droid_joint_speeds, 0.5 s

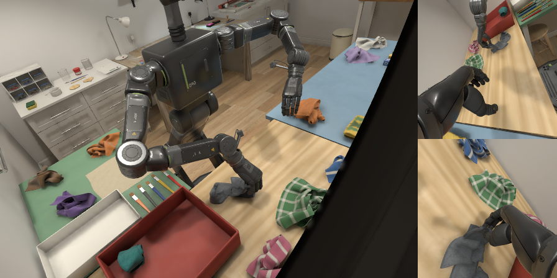R joints 66 44 -92 110 42 -62 58, 430 -127 858, -14 -5 -99, 93 32 -15, 0, tips 16 44 121, 22 58 125, 4 58 124, -13 55 122, -28 57 110. L joints 84 80 -100 121 106 -42 -39, 347 245 968, 2 -7 -100, -37 92 -7, 62, tips 15 -8 124, 21 -85 125, 4 -85 125, -13 -86 122, -28 -88 110. Torso joints 358. Base. Camera 843 -561 1619, -63 44 -64, 68 72 -17

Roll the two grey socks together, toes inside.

[0.17, 0.33, 0.12, 0.59, -0.05, 0.00, -0.03, 1.00, 0.000, 0.000, 0.000, 0.000, 0.000, 0.000, 0.000, 0.000, 0.000, 0.000, 0.000, 0.000, 0.000, 0.000, 0.000, -0.01, 0.02, 0.01, -0.01, 0.03, -0.01, -0.05, 0.38, 0.000, -0.002, 0.000, 0.000, 0.002, 0.000, 0.000, 0.002, 0.000, 0.000, 0.002, 0.000, 0.000, -0.004, -0.002, 0.000, 0.000, 0.000, 0.000]
